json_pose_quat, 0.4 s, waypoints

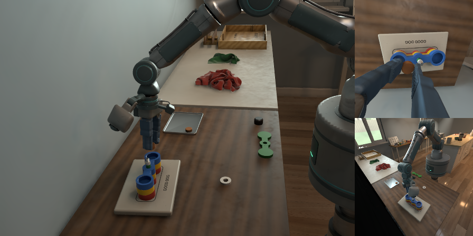R 678 250 153, 3 13 -99, 9 99 14, 27. Base. Camera 233 1086 725, 33 -83 -45, -94 -35 -6
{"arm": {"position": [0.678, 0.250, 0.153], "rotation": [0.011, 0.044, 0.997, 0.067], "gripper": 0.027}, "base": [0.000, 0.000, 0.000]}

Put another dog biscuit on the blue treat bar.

{"arm": {"position": [0.657, 0.342, 0.142], "rotation": [-0.006, -0.087, 0.995, 0.056], "gripper": 0.023}}
